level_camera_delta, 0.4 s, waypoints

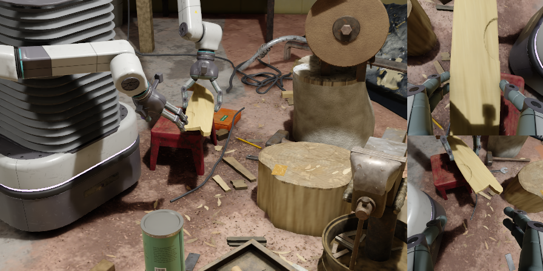R -125 671 1366, 31 81 50, 88 -5 -47, 102, tips 0 -60 146, 12 59 146, -12 59 146. L -26 740 1616, -12 90 -42, -99 -8 10, 84, tips 0 51 145, 12 -50 147, -12 -49 147. Camera 975, -1 47 88, 100 2 0

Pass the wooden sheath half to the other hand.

R504531577488472498499t500500500i500500500m500500500 L452506524500520501485t500487500i500511500m500509500
